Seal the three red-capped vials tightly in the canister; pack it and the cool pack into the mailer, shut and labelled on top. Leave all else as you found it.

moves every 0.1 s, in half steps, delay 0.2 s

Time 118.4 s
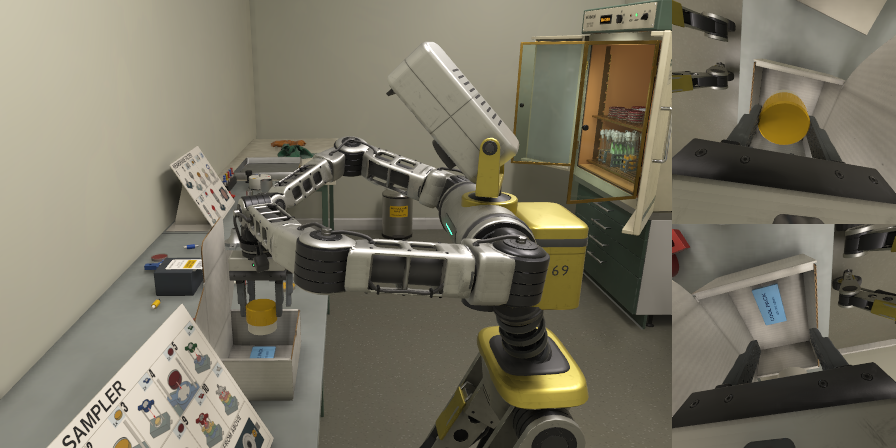C517 R463633537500597475600500499069e508562603 L461626513500600499400500502061e495573449

hold
hold
L501500498
hold
L502500501
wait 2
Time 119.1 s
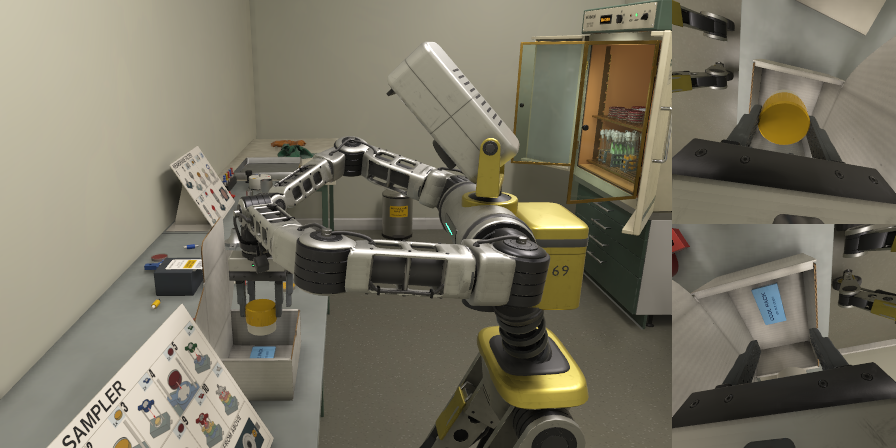C517 R463633537500597475600500499069e508562603 L461626512500600500400500502061e495573449

hold
R497474540 L483524500
R497450580e539480549 L468550500
R494438598 L474568501
R496444588 L489572502
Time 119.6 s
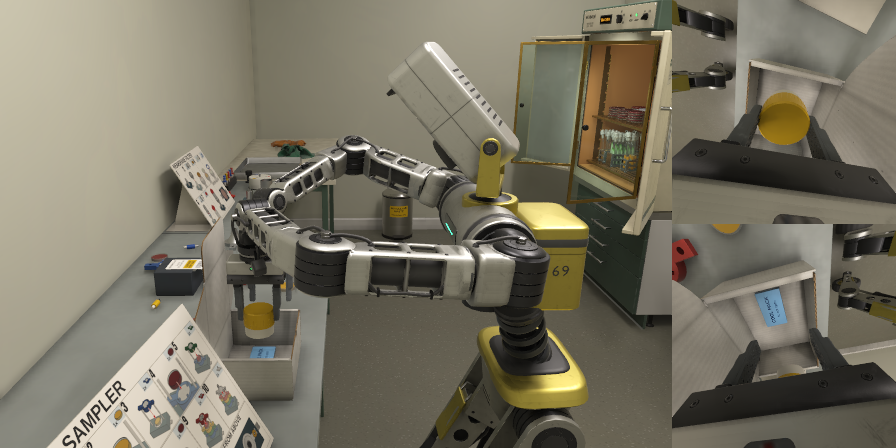C517 R462629542500597475600500499069e510562605 L459630512500600500400500502061e495574449

R498464555 L496578500e501534503
L500578500e500532504
L500570500
L500562500
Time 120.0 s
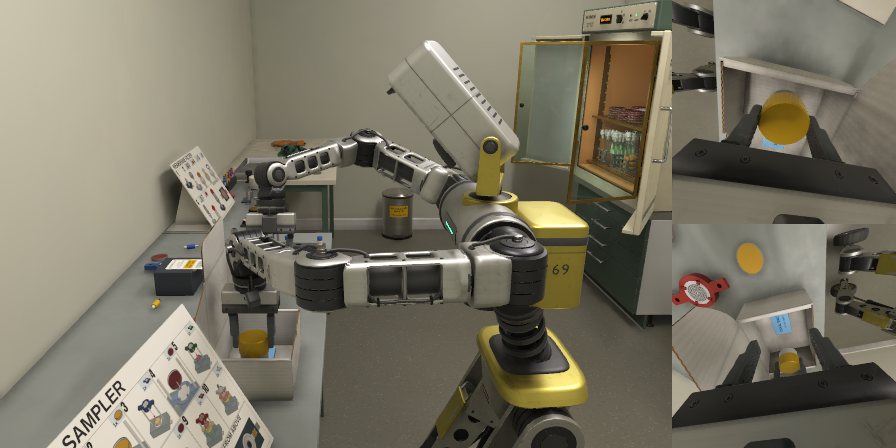C517 R462620558500597475600500499069e518559615 L456646513500600500400500502061e495582452

L500542500
L500526500
L500512500
L500504500500500500515
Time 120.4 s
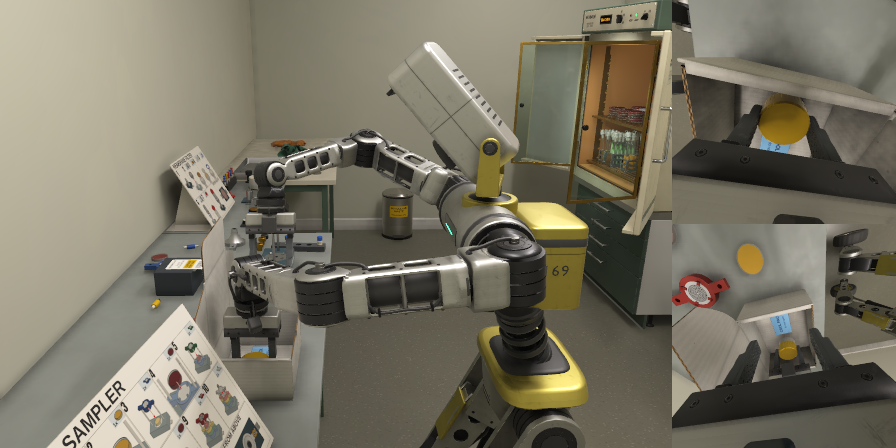C517 R462620557500597475600500499069e518560615 L456658512500600500400500502061e495589453

hold
hold
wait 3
L500472500
L500444500
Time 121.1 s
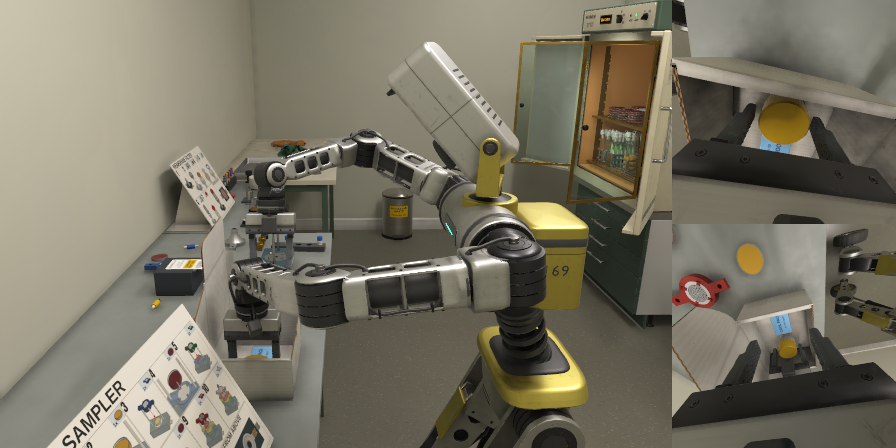C517 R462620557500597475600500499069e518560615 L456659512500600500400500502076e495590453

L500420500
L502410501e496450494
L508406501e501444492
Re502498501 L517414500
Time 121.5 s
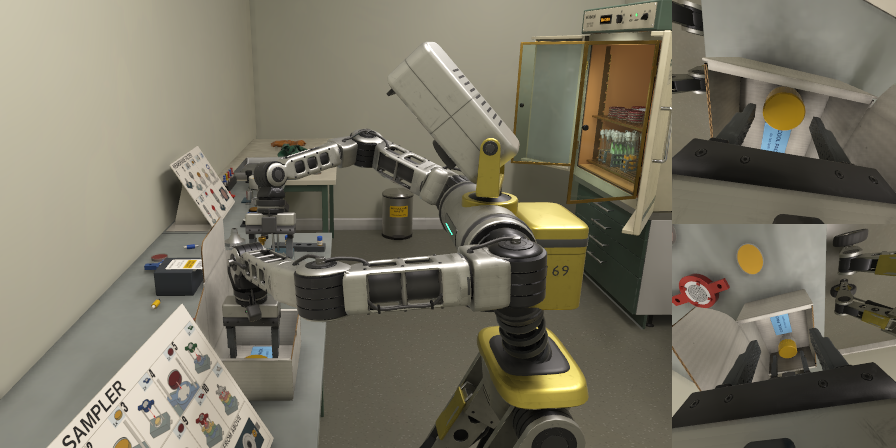C517 R462620557500597475600500499069e518560615 L456648512500600500400500502076e495585452

L513446499
R500498500 L504480500
hold
hold
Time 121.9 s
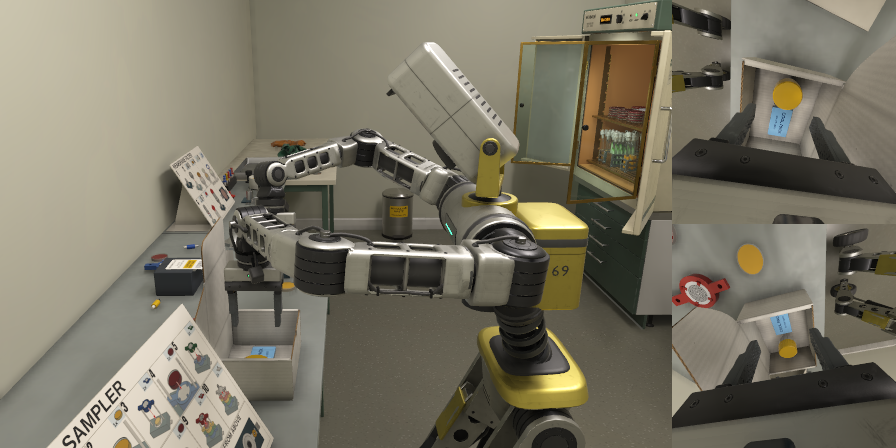C517 R462620557500597475600500499069e518559615 L459631512499600500400499502076e495574450

hold
hold
R500496500 L500496500
R500484500e500484500 L500484500e499490497
R500468500e500466500 L500468500e499474497
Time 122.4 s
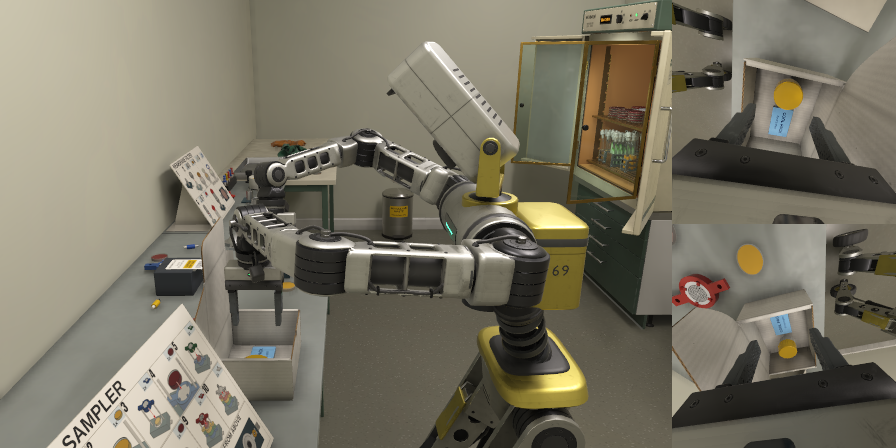C517 R462620557500597475600500499069e518559615 L459631512500600500400500502076e495574450

R500454500e500456500 L500456500e500458500
R500446500e502454501 L500446500e500452500
R500448500e502454501 L500448500e500454500
R500456500e500456500 L500456500e500456500
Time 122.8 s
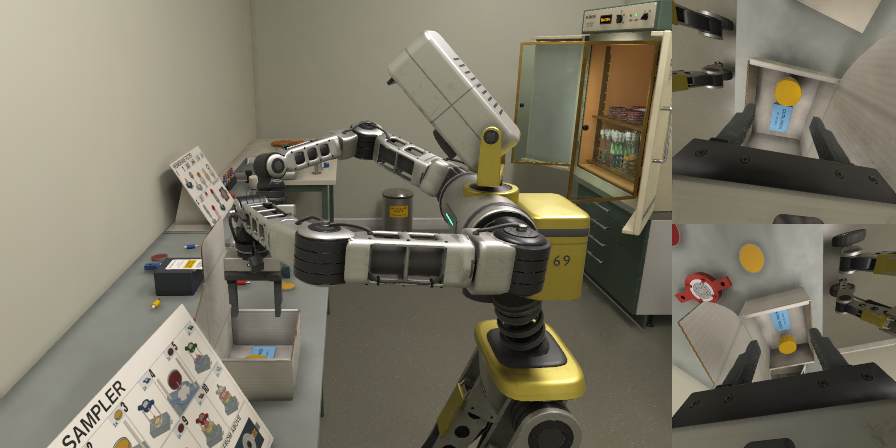C517 R462614558500597475600500499069e518553615 L459625512500600500400500502076e495569450

R500460500e500458500 L500460500e500458500
R500460500e500458500 L500460500e500458500
R500466500e500460500 L500464500e500460500
R500478500e498468499 L500476500e500470500
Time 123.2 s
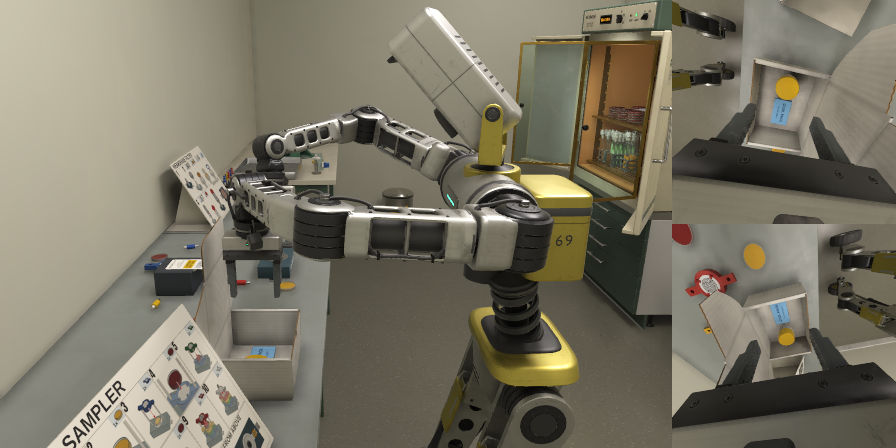C517 R462603558500597475600500499069e519543615 L459614512500600500400500502076e495559450

R500492500
hold
R500500500
hold
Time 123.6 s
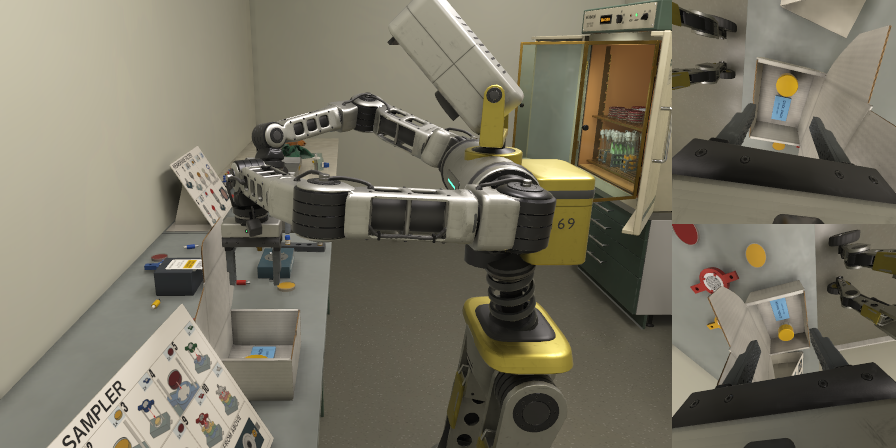C517 R462598558500597475600500499069e518537615 L459609512500600500400500502076e495553450

hold
R468508517496500500461 L496490460509498499460
R435516535489500500500 L491480419515498499460
R423522539487500499500 L483476399520498499471
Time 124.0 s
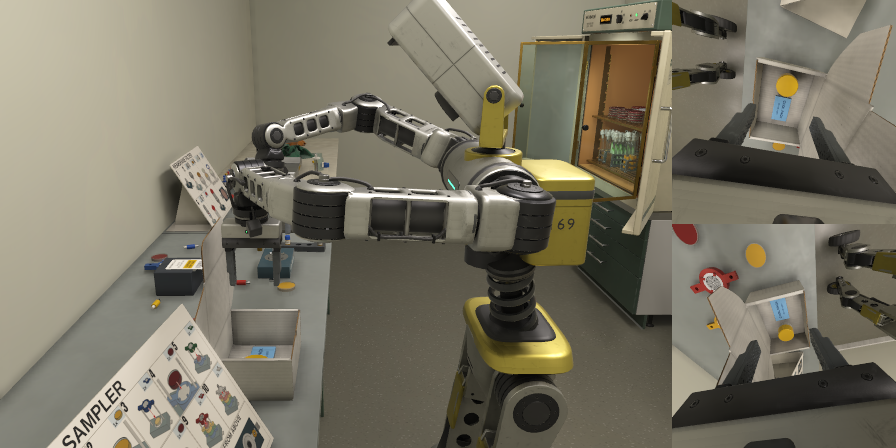C517 R462598558500597475600500499069e518537615 L459609512500600500400500502076e495553450

R423520539489500502500 L479476406518500498500e526500409
R424520541489500502500 L458480426515500499500e519500445
R427520538489500500500 L430484447511498500500e504502491
R454514525494500500500 L410494472e487500540
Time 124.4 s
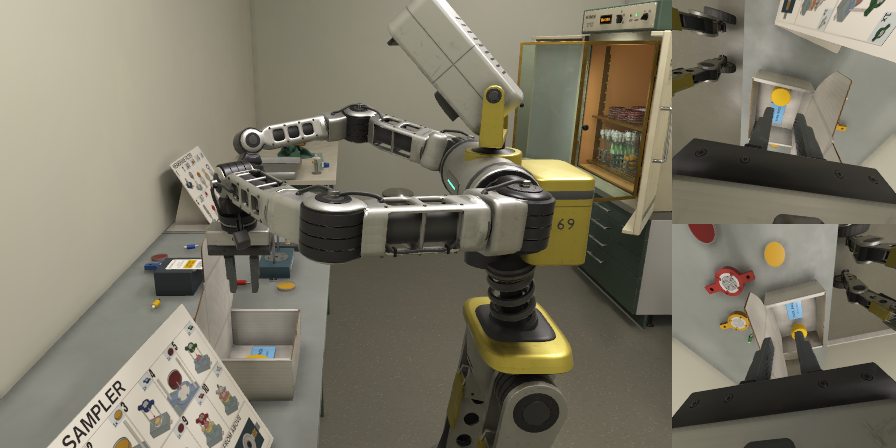C517 R447602565500595467600500499030e513544611 L456605494500599512400500501030e499554430

L407498492503500499500
R499498504 L442496501
L480498503
hold
